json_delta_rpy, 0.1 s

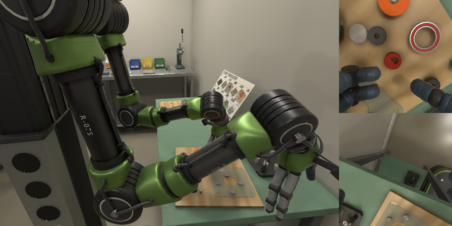R 514 -282 171, 17 -2 -98, -91 -38 -15, 126, tips 0 -75 146, 12 74 147, -12 74 147. L 472 30 66, 0 0 -100, 84 54 0, 33, tips 0 25 130, 12 -25 131, -12 -25 131. Base. Camera 191 -540 515, 13 90 -41, 99 -16 -3

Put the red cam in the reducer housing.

{"right": {"position": {"x": -0.3, "y": 0.4, "z": 0.2}}, "left": {"position": {"x": -0.1, "y": 0.2, "z": -0.7}, "rotation": {"roll": 0.1, "pitch": 0.1, "yaw": -0.4}}}
